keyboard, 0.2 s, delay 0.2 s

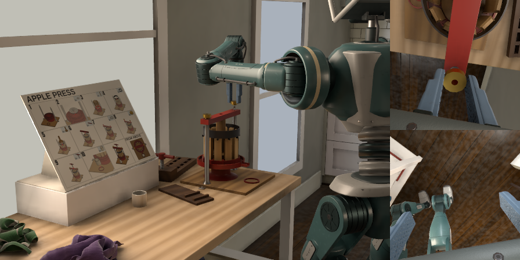R 682 326 2001, -1 100 0, 94 1 33, 110. L 147 318 1992, 1 100 0, -81 1 59, 28. Base. Camera 601, 0 21 98, 100 0 0

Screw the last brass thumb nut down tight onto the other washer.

L> f5 x27
